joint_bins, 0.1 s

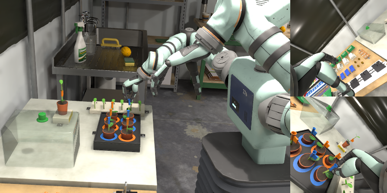R joints 59 94 -56 132 77 -77 97, 449 -317 131, 0 0 -100, 99 -17 0, 0, tips 13 33 105, 14 46 106, 5 37 56. L joints 112 97 -56 113 140 -116 84, 410 303 434, 0 0 -100, -100 0 0, 81, tips 13 10 103, 18 -89 104, 3 -90 105. Torso joints 240. Base. Camera 584 955 704, -14 -91 -40, -99 13 7

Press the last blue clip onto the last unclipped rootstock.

128 128 128 128 128 128 128 0 128 128 128 128 128 128 128 128 128 128 128 128 128 128 128 128 255 128 128 128 128 128 128 128 128 128 128 128 128 128
